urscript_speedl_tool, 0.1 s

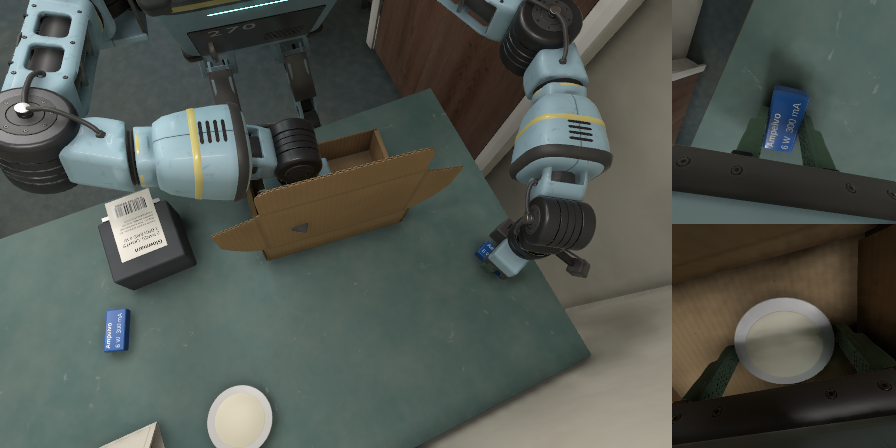R -33 721 290, 1 100 1, -95 1 -31, 110. L 335 724 188, 0 100 1, -72 1 -69, 33. Base. Camera 738, 4 94 33, 100 -5 0

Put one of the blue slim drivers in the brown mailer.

speedl(in_tool([0.000, -0.001, -0.038, 0.00, 0.00, 0.00]), a=5) # right
rq_move(0) # right
speedl(in_tool([0.000, 0.000, 0.000, 0.00, 0.00, 0.00]), a=5) # left
rq_move(189) # left
set_base([0.000, 0.000, 0.00])
